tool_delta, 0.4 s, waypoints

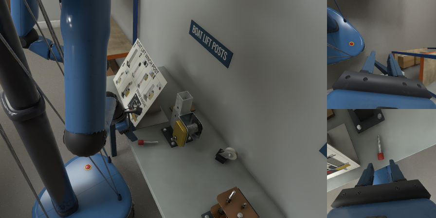R -54 800 673, 43 90 8, 19 0 -98, 46. L -333 808 976, -48 85 23, -18 -36 92, 36. Base. Camera 883, 7 69 73, 99 -10 0

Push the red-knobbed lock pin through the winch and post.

R500498565498500502500 L501500500 B500500500
